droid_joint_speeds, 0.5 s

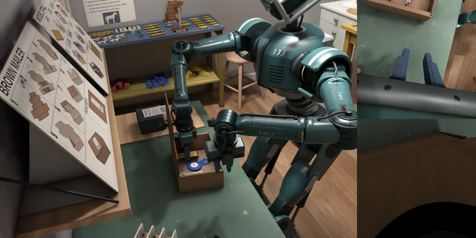R joints 89 15 -112 85 90 -68 85, 466 -35 28, 1 0 -100, -24 -97 0, 39. L joints 91 60 -92 100 103 -82 -64, 453 257 160, -6 -25 -97, -97 24 0, 26. Torso joints 370. Base. Camera 850 1035 884, -28 -81 -52, -93 37 -9

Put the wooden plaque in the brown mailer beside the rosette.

[-0.02, -0.02, -0.04, -0.03, 0.00, 0.05, 0.00, 0.50, -0.01, 0.00, 0.00, 0.00, 0.00, 0.01, 0.00, 0.76, 0.003, 0.000, 0.000, 0.000]
